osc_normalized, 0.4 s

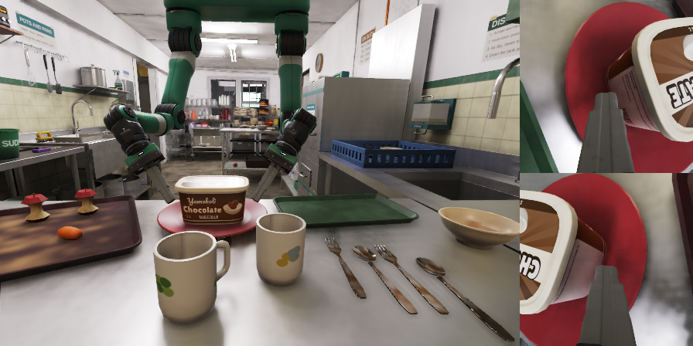R 448 -144 61, 33 57 -76, 27 -82 -50, 0. L 437 73 62, 41 -51 -76, -19 -86 48, 0. Base. Camera 1045 64 265, -97 2 -23, 2 100 2

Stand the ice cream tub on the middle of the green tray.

[-0.007, 0.085, -0.010, 0.011, 0.015, 0.006, 1.00, 0.003, -0.083, -0.009, -0.012, 0.004, -0.006, 1.00, 0.000, 0.000, 0.000]
